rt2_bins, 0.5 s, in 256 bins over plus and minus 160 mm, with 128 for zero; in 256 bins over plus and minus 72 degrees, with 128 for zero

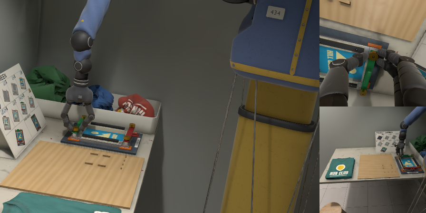R 253 -764 73, 0 0 -100, 47 -88 0, 24, tips 0 -25 177, 15 22 178, -15 22 178. Camera 2032 233 803, -90 -33 -28, -38 91 15

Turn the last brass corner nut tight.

0 128 127 128 128 128 218 214 128 128 128 128 128 128 128 128 128
